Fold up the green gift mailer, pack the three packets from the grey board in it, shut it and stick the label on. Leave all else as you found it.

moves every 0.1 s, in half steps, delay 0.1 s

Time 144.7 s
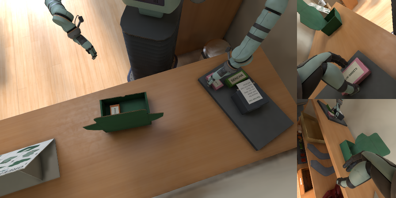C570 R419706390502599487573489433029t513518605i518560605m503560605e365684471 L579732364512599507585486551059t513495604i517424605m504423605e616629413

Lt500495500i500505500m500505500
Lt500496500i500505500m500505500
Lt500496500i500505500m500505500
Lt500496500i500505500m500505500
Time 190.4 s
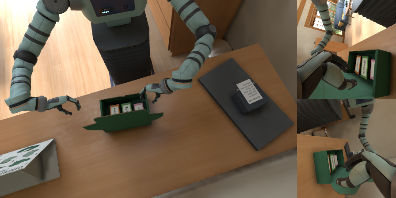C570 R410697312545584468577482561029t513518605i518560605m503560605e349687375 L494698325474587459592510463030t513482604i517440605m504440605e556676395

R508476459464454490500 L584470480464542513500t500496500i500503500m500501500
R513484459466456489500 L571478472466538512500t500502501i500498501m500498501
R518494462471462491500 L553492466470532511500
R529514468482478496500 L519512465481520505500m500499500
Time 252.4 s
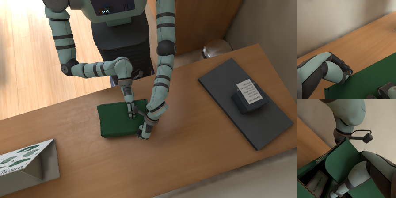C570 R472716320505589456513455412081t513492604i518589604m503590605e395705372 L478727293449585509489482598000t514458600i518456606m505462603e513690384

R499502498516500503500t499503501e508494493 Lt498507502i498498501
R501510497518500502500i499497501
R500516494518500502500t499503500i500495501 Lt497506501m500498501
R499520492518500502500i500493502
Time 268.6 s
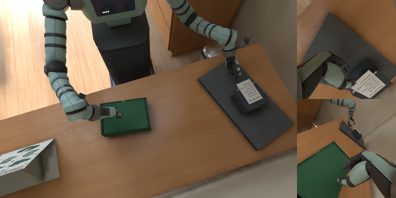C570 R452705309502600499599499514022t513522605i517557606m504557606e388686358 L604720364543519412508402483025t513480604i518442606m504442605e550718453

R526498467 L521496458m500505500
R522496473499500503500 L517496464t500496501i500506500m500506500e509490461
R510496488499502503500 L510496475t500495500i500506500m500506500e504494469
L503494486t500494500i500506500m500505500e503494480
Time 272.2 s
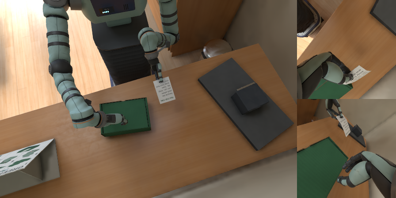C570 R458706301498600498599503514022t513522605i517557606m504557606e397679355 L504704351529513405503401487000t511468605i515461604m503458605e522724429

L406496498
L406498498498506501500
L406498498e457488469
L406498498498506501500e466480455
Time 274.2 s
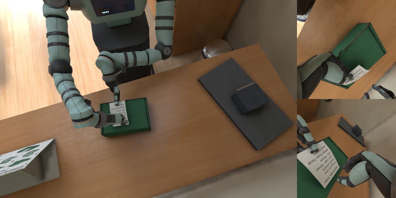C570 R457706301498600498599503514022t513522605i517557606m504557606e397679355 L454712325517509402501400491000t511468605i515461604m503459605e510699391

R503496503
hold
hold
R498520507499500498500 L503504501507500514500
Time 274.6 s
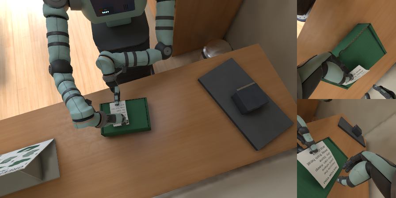C570 R458705301498600498599503514022t513522605i517557606m504557606e397679355 L455712326517509402501400491000t511468605i515461604m503459605e510700391

R498544511 L502510499516498526500
R498550513 L502514499522498520500
R500544513 L503514501524500508500
R500536513 L501514502525500504500
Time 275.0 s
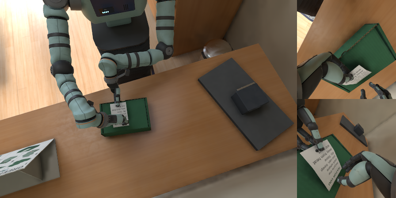C570 R458715303499600498599502514022t513522605i517557606m504557606e396684357 L455716325516524404514403478000t511468605i515461604m503459605e511700391

R498530513 L501512502522500503500
R499522509 L501506502513500502500
R500518506
R501514504
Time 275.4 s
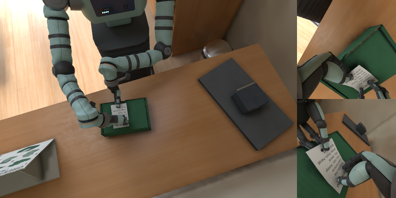C570 R457721305499600498599502514022t513522605i517557606m504557606e395689359 L455719325516537408516407466000t511468605i515461604m503459605e509700391

R499516504 L501496504
Ri501501500
R499514503
Ri501502500
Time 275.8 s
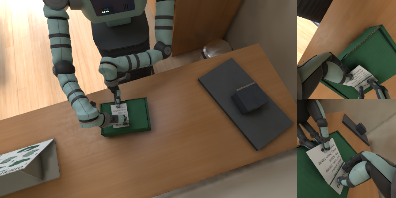C570 R458722305499600497599501514021t513522605i517555605m504556605e395689359 L455719325516537408516407466000t511468605i515461604m503459605e509700391

hold
L501496502t503486495i502507497m501504497
Rm499501500 L502496499t501495499i501502499m500501499
Rt499501500i500503501 L503496497t500501500i500499500m500499500
L503494497m500499500
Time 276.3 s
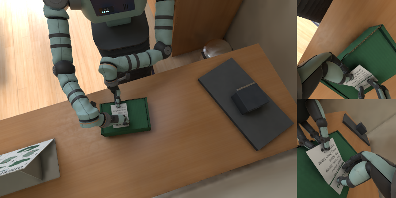C570 R458722305499600497599502514022t513522605i518556605m504556605e396689359 L455719325516537408516407466000t511468605i517461604m503458604e509699391

Rm500501501 L503494497t500502500i499498501m500498500
Rt500501499 L501492497t500502500i498498501m500498500
Ri501503501 L502490499t501505500i498491501m500493500
L500492500t501508499i500485500m500490500
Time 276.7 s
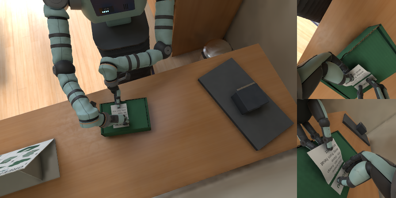C570 R458722305499600497599502514022t512522605i518556605m503556605e396689359 L455718325516536408516407466001t511470605i515459605m502456605e509699390

Rt500501500m500502501 L498494501t501505500i501483500
Ri501505501 L497494510t501502500i504487497m501494501e506496498
Ri500505502 L497496520i503489497e509496497
Ri500505502m500503502 L496496529i502500500e512496498
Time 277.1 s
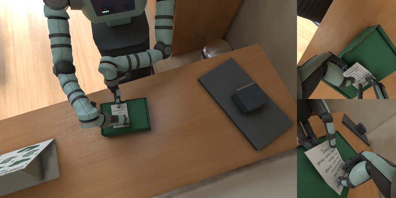C570 R458722305500600498599501514020t513522604i518555605m503555605e396689359 L455717325516536408516407466020t512476605i516444605m503445606e509698390

R497510503i500505502 L495494538i501503502m501503498e509502501
R496500506i500506502 L492490548i500505502m501504497e510502503
R497488514m500504501 L491486557m500505496e511496496
R495488538i499505500m500502500 L491474567i500502500e518478485
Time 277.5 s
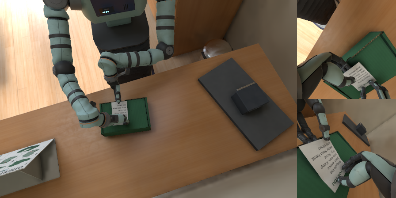C570 R458722305499600498599501514021t513523604i518557606m503557606e395689359 L454716331516536408516407466020t512476605i518443606m504443607e512698390

R493496558t500499500i499499499m500499499 L499464573m500502498e526458471
R495508544i500497498 L530466564m500501499e553446470
R499520520i500496499 L564474547e575460485
R502514506 L588480530e585480505
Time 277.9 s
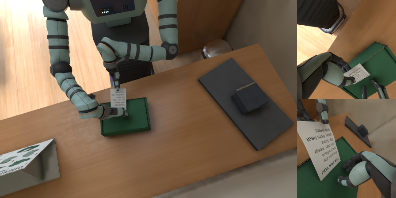C570 R456722314499600497599502513024t513522604i518559606m503558606e389695363 L455711346515536408516407467017t512476605i518445606m504447604e519691385

R501508504 L596484518m500499501e589492521
R498496505t500503500m500499500 L596486512e590496531
R497484514t501508499i500498500m500499500 L594486512e588494538
R495484538t501511498i500495499m500497499 L593486515m499499501e589494544
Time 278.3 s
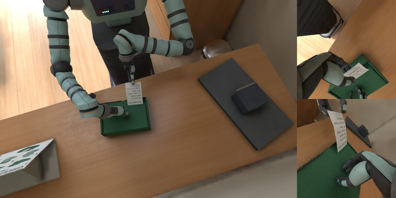C570 R456722315499600498599501513022t513522604i517556605m503556605e389695364 L475707351515536408516407466017t512476605i518445606m504447604e538688389

R493494556t500498500i500501500m500501500 L593484515e585494552
R495512544 L582486515
R496522518i500503501 L564488513m500499501
R498516505 L536494506
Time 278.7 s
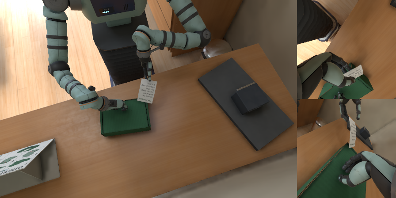C570 R455722323499600497599502513017t513525604i518556605m503556605e384699367 L494704354515536408516407466018t512476605i518445606m503446605e555686400

R498508501 L513498500
R497498499i501502501m500501501 L499498498499500498500
R496480499t500500501
R492450501497504499500 L499498503
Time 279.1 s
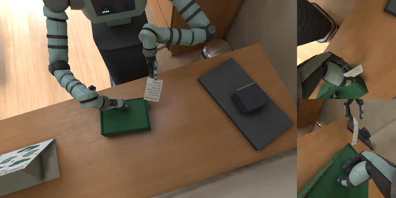C570 R455723324499600498599501513021t513522604i517555605m503556605e383699367 L499704354515536408516407466018t512476605i518445606m503445606e559686404

R484428502493508494500e481482490 Lm501501499
R455434499493508492500e463490503 L499496504
R424454496493508492500
R406468494493510492500
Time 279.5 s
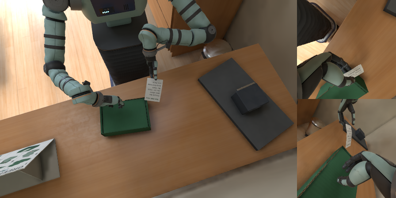C570 R450711323502600494600498509022t513522605i518557606m503557606e378696366 L499704354515536408516407466018t512476605i518445606m504446605e560685404

R401474492493510492500
R401474492493508492500e437498532
R406474494493508492500e446498533 Lm499500500
R420478495493508494500e453496528
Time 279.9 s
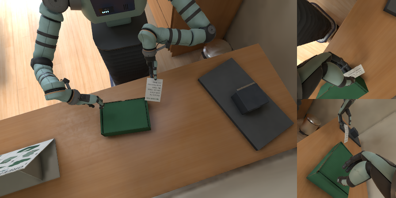C570 R429705320508599488600492502022t513522605i518557606m503557606e362696372 L499704354515536408516407466018t512476605i518445606m504446605e559685404

R435482496496506495500e463496522
R463490497
hold
R501496502
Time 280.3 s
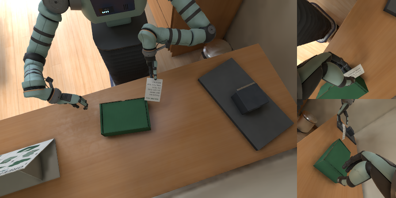C570 R415701319512598484599488498022t513522605i518557606m503557606e354695377 L499704354516536408516407466018t512476605i518445606m503446605e560685404

hold
hold
hold
R501498502 Lm501500501
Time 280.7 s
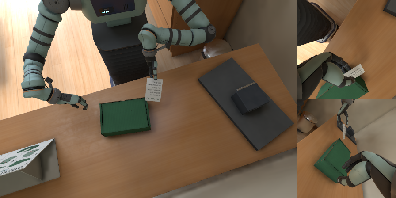C570 R415701319512598484599488498022t513522605i518557606m503557606e353695377 L499704354516536408516407466018t512476605i518445606m503446605e559685403

hold
hold
hold
hold
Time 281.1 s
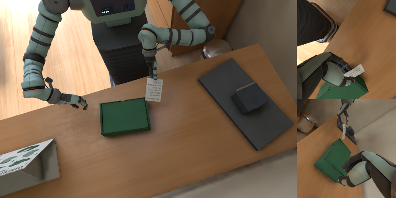C570 R415701319512598484599488498022t513522605i518557606m503557606e353695377 L499704354516536408516407466018t512476605i518445606m504446606e559685403

hold
Lm499500499
hold
hold
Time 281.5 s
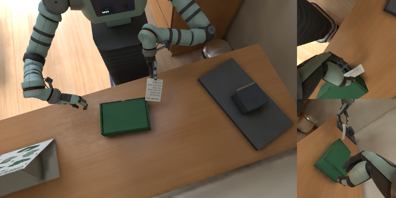C570 R415701319512598484599488498022t513522605i518557606m503557606e354695377 L499704354516536408516407466018t512476605i518445606m504446606e559685403

Lm500499500
hold
hold
hold
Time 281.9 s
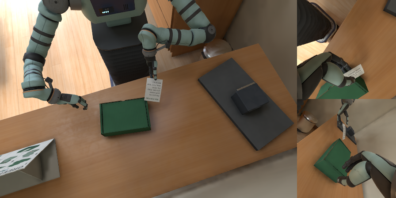C570 R415701319512598484599488498022t513522605i518557606m503557606e354695377 L499704354516536408516407466018t512476605i518445606m503445605e559685403

hold
hold
hold
hold
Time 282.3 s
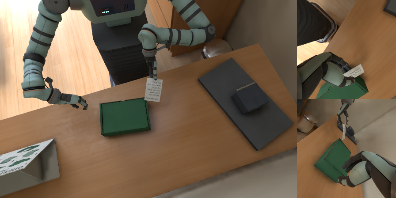C570 R415701319512598484599488498022t513522605i518557606m503557606e354695377 L499704354516536408516407466018t512476605i518445606m503445605e559685403

hold
R530500489501498504500 L471496489493496498500m500501500
R561502475505494507500 L438494476484492497500e433514452
R577504467507492508500 L424494466482492496500e417516447
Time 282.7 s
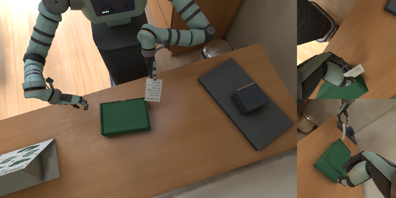C570 R418701318511598485599489499022t513522605i518557606m503557606e355694375 L496704353517534408515406468018t512476605i518445606m503445605e557686401

R586506466507492508500 L419494466480492497500e414514451
R588504468505492509500 L420494468480490497500e411512456
R588504468505490509500 L420496468480490497500
R588504468507490508500 L422502462477492496500
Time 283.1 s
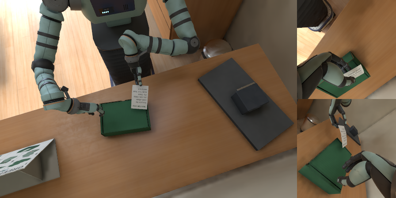C570 R436704310505599491600496505022t513522605i518557606m503557606e371690364 L480703345525520405514402483018t512476605i518445606m503446605e538689390

R586502468507492508500 L427510457477492496500
R577502472505494507500 L431520451480492497500
R562502477502494506500 L437524451480492497500m500499500
R534500489 L448522457482494498500
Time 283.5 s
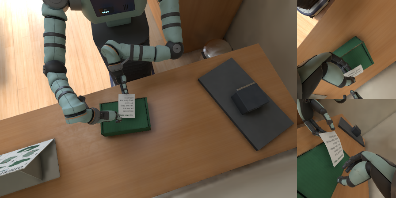C570 R453705303499600497599501511022t513522605i518557606m503557606e391682356 L463705334532504405511401500018t512476605i518445606m503446605e520688384

L460518466487496498500
L476508481493498498500
R501496502
hold
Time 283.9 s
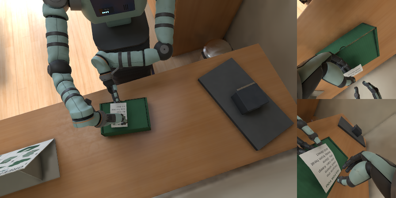C570 R458706302498600498599502513022t513522605i518557606m503557606e396679355 L455709326537493407508401510018t512476605i518445606m503445605e509686382

R503496503
Lm501501500
hold
hold
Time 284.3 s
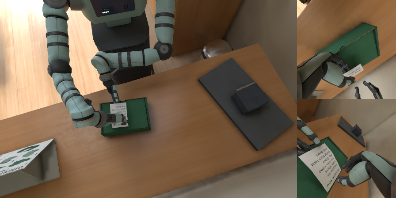C570 R458706302498600497599502513022t513522605i518557606m503557606e396679354 L455709326536493407508401510018t512476605i518445606m503445605e509686382

R499496503
hold
Lm499500500
hold
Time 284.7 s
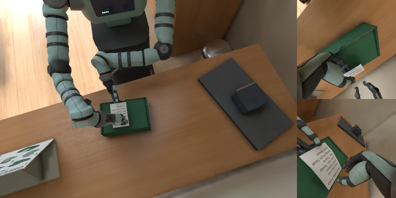C570 R458706301498600497599502513022t513522605i518557606m503557606e396679354 L455709326536493407508401510018t512476605i518445606m504446605e509686382

hold
hold
hold
hold
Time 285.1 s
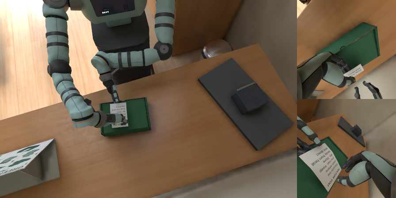C570 R458705301498600497599502513022t513522605i518557606m503557606e396679354 L455709326536493407508401510018t512476605i518445606m503446605e509686382

hold
hold
R501514508 L499506504515498499500
R500532513502498499500 L498514505529498498500m500499501
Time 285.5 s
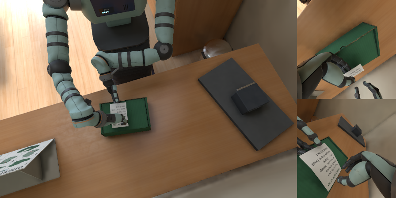C570 R458705301498600497599502513022t513522605i518557606m503557606e396679354 L455709326536493407508401510018t512476605i518445606m503446605e509686382

R500538513 L497514503534500500500
R500536513500500500500 L501510502533500503500m500499500
R499536515 L501506502531500504500
R500532517 L501504502531500504500
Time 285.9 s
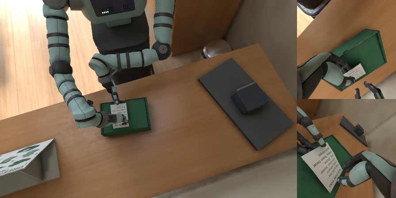C570 R457714304498600498599502514022t513522605i518557606m503557606e395684357 L454714326537515408509401487018t512476605i518445606m503445606e507686382

R499528515 L501502502531500504500
R500522513 L503502501529500504500m500501500
R501518508 L503500501518500504500
R500516506
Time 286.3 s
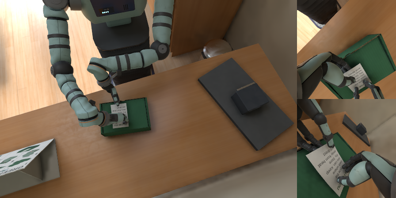C570 R457721306498600498599502514022t513522605i518557606m503557606e394689359 L454716326536537415512407464018t512476605i518445606m503445605e505684381

R499516504
R499520504
Rt500500499
Rm500501500
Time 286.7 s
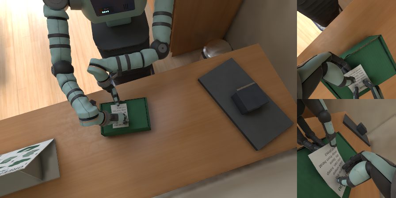C570 R457722307499600498599501513022t512522605i518556605m503556605e394690360 L454716327536540416512408462018t512476605i518445606m503446605e505684381

Rt502501499
hold
Rt502502500m500502501
Rt501503500i500500501m500501500
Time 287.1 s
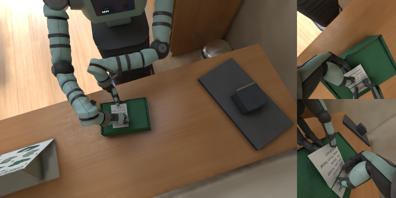C570 R458722307499600498599501514022t512521604i518555605m503556605e394690360 L454716327536540416512408462018t512476605i518445606m503446605e505684381

Rt501507499i500497500m500499500
Rt502510498i500495499m500498500 L501498497
hold
Rt501504499i500497499m500499500
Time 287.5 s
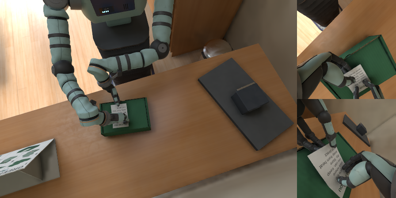C570 R458722307499600498599501514017t513525604i517554605m503555604e394690360 L454716326536540416512408462018t512476605i518445606m503446605e505684381

Rt500499501i500500501m500501501
Rt499492502i500505502m500504502
R492516501m500505502 L499498503
Rt499491502i501506502m500505502 L498500507
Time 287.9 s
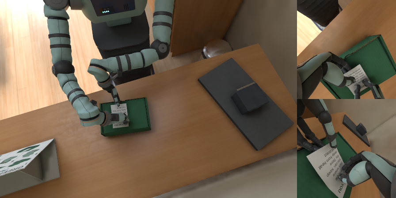C570 R458722307500600498599501514012t513529603i517553604m503554604e394690360 L454716326536540416512408462018t512476605i518445606m503446605e505684381

Rt499492502i501506502 L499502509
Rt499492502m500504502 L500502511
Ri501506502m500504502 L500500511
Rt499492501 L500500511
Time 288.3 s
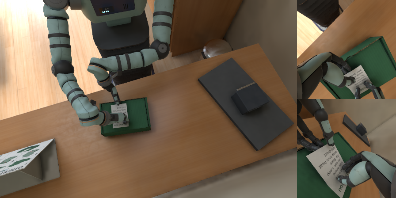C570 R458722307499600498599501513018t513524604i518555605m504556605e394690360 L454716328536540416512408462018t512476605i518445606m503446605e505685381

Rm500504502 L500500511
Rt500492501i501506502 L500500511
Ri501507501m500505501 L501498508
L501498504
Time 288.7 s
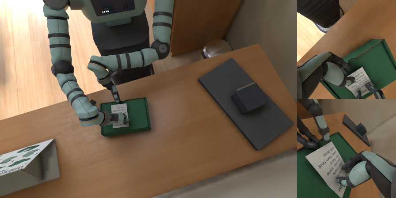C570 R458722307499600498599501513022t512521605i518555605m504556605e394690360 L454717331536540416512408462018t512476605i518445606m503446605e505686382

Rt500496500
hold
Ri500507502
R499512503t500497501 L496488512500502500500e504484492
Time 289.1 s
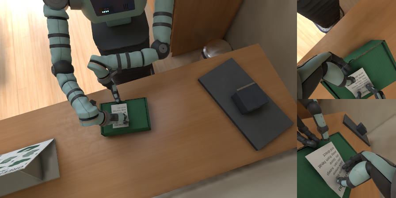C570 R457722307499600498599501513024t513520604i518556605m504557605e394689360 L454717331536540416512408462018t512476605i518445606m503446605e505686382

R497496503m499503502 L487472539500508500500e510462481
R498484511t500500501e497504503 L502462552500512500500e532446476
R500476523t500504499i501505500m500500501 L538462552500514500500e561456482
R500480534i500497499m500497499 L568466545500516500500e583476495
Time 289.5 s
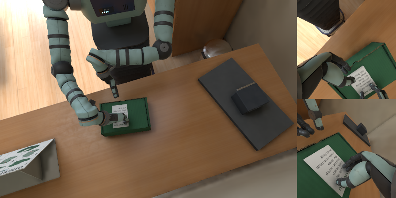C570 R457721307498600498599502514031t512517605i518562607m503560607e393690360 L452712338531540414510408461018t512476605i518445606m503446605e509679378

R497494539t500504499i500495499 L584472533500514500500e595492510
R497508533i500495499m500497499 L592478524502514499500e599500521
R498520518t500501500i500497499 L593480521502514499500e600502529
R499524504 L593482521499512498500e599504538
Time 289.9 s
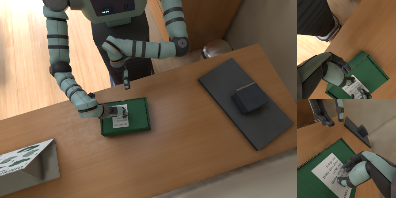C570 R456720314498600498599502514023t513522604i518558606m503558606e389694363 L469707345520540411506408460018t512476605i518445606m503446605e529676380

R501520502 L592480519499512498500e596504548
R499516503 L585482518500512500500e589504552
L573486514500510500500e574506550
R498508501i500501501m501502501 L550490509501506497500e550504537
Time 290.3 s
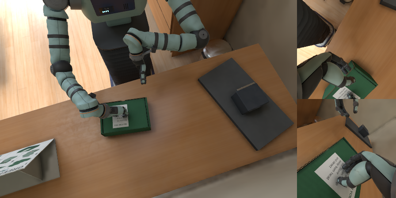C570 R456722315499600498599502514021t512521604i518556605m503555605e389695364 L488703350511540409502408460018t512476605i518445606m503446605e550676390

R497494503 L520494503e521500516
R496482512t501501500i500502501 Le503500501
R495474527m500501500 L498498501500500500500
R493480539i500500499
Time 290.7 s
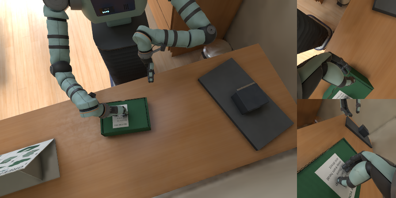C570 R456721316498600498599502514022t512522604i518557606m504557606e388695363 L494702351509540409500409460018t512476605i518445606m503446605e556676395

R494496543
R497512533
R499522515m500499500 L499498503
R499524504i500500501
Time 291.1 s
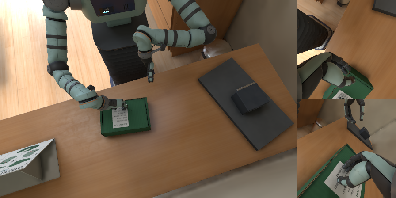C570 R455720323498600498599502514022t513522604i518557605m504557605e383698366 L494702351508540409500408460018t512476605i518445606m503446605e556677395

R499520503
R497518503
Rm500501501
hold
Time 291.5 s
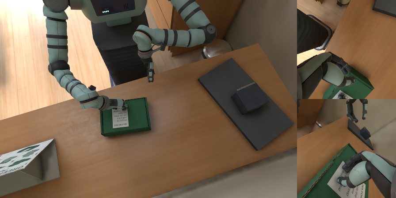C570 R455723324499600498599501514022t512521604i517556605m504555605e383699367 L494702351508540409500408460018t512476605i518445606m503446605e556677395

Rm499502501
Ri501502501
hold
Rm500503501
Rt501502500
Ri501503501
R496518501m500503501 L497498499
hold
Ri501503501m500504501
